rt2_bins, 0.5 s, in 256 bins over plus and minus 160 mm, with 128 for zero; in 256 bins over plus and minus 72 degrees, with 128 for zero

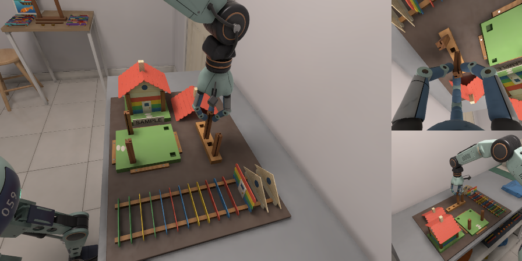R 598 74 953, 2 2 -100, -59 81 0, 16, tips 0 -16 146, 14 8 146, -14 8 147. Base. Camera 409 -334 1320, 25 67 -70, 96 -27 8

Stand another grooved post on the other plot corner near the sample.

0 102 145 127 133 127 91 253 128 128 128 128 128 128 128 128 128 128 128 128
